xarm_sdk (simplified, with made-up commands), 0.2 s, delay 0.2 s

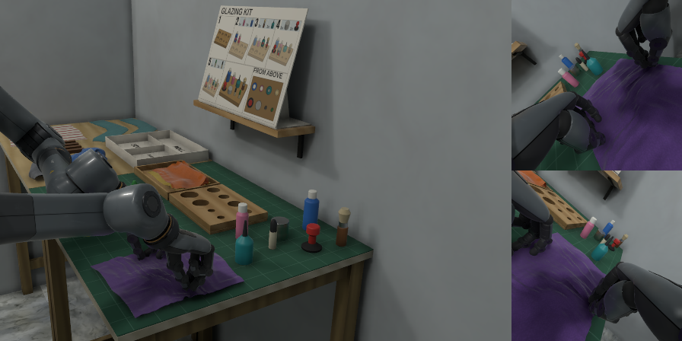R 415 -388 31, 5 1 -100, 99 10 5, 0, tips 16 41 123, 24 52 125, 6 50 124, -13 41 62. L 397 -216 17, -2 2 -100, -98 18 2, 10, tips 17 -38 124, 26 -75 124, 6 -52 125, -13 -40 67. Base. Camera 49 -1109 531, 55 77 -32, 82 -57 5
right.set_servo_cartesian([415.2, -388.4, 31.4, 177.2, -0.1, 95.5])
right.set_gripper_position(0)
right.move_thumb(16.5, 40.6, 123.3)
right.move_index(23.9, 51.9, 124.9)
right.move_middle(5.6, 49.9, 124.2)
right.move_ring(-13.3, 41.5, 61.6)
left.set_servo_cartesian([396.9, -215.6, 17.1, 178.9, 0.7, -100.5])
left.set_gripper_position(85)
left.move_thumb(16.8, -37.6, 123.8)
left.move_index(26.1, -75.0, 124.5)
left.move_middle(5.6, -52.3, 124.7)
left.move_ring(-13.1, -40.1, 66.7)
base.move(0.0, 0.0, 0.0)

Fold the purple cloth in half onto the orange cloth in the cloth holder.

right.set_servo_cartesian([415.3, -388.5, 31.3, 177.2, -0.1, 95.5])
right.set_gripper_position(1)
right.move_thumb(16.7, 43.0, 122.6)
right.move_index(23.9, 48.9, 124.2)
right.move_middle(5.6, 49.7, 123.6)
right.move_ring(-13.3, 41.5, 61.7)
left.set_servo_cartesian([397.0, -215.5, 16.2, 178.7, 0.7, -100.5])
left.set_gripper_position(0)
left.move_thumb(16.8, -45.9, 123.0)
left.move_index(26.2, -74.5, 124.5)
left.move_middle(5.6, -47.3, 124.7)
left.move_ring(-13.3, -40.2, 66.4)
